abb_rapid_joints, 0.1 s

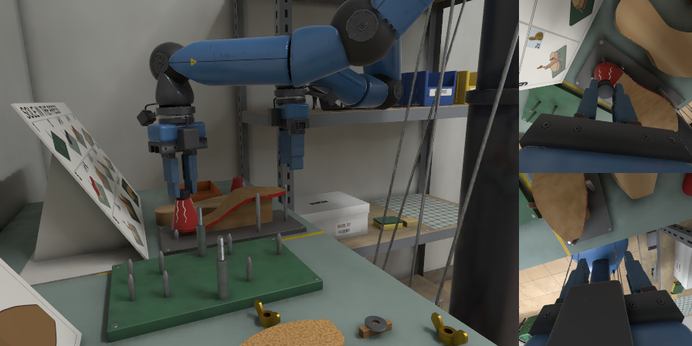R joints -22 -13 124 0 -111 22, 325 -117 945, 0 0 -100, 0 -100 0, 59. L joints -30 35 57 0 -92 150, 560 -60 920, 0 0 -100, -86 -50 0, 26. Torso joints 787. Base. Camera 561 589 1083, -22 -95 -21, -97 23 -3
T_ROB_R: MoveAbsJ [-22.0,-13.1,124.2,-0.2,-111.1,21.9], vmax, fine, tool0;
T_ROB_R: g_MoveTo 59.0;
T_ROB_L: MoveAbsJ [-29.9,34.5,56.8,-0.2,-91.6,150.2], vmax, fine, tool0;
T_ROB_L: g_MoveTo 25.8;
Set_torso [786.7];
Set_base [0.0,0.0,0.0];

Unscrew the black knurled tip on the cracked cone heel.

T_ROB_L: MoveAbsJ [-29.9,34.6,56.6,-0.1,-91.5,166.7], vmax, fine, tool0;
T_ROB_L: g_MoveTo 35.8;
